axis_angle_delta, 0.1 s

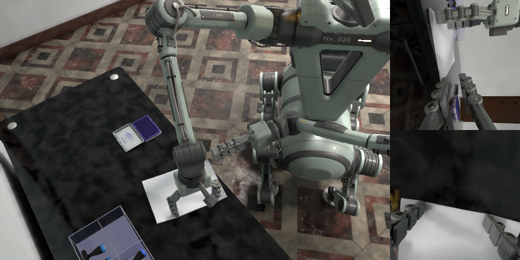R 554 -370 7, 0 0 -100, 53 -85 0, 104. L 389 -328 36, 49 -86 -12, 16 -5 99, 18. Camera 1012 -236 920, -61 -15 -77, -18 98 -6

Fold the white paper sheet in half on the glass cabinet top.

right position: -0.3 -0.1 -0.2; rotation: 0.00 0.00 -1.00 14.0; gripper: 10.4
left position: 0.6 1.4 0.3; rotation: -0.74 0.66 0.14 17.8
